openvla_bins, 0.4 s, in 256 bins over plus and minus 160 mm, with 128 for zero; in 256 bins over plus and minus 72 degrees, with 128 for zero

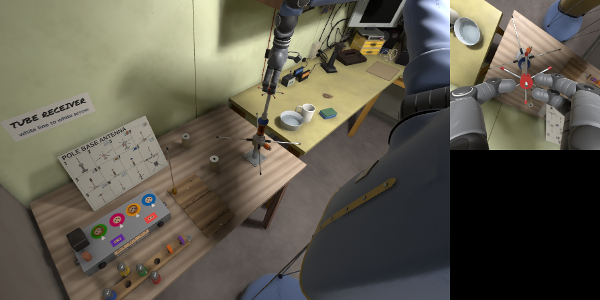R 193 -260 1016, -6 69 72, -36 66 -66, 30, tips 0 -27 158, 15 25 160, -15 24 160. Base. Camera 1837, 6 -67 -74

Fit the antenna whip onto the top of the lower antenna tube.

79 113 96 126 117 121 53 128 129 129 128 126 128 128 128 128 128 128 128
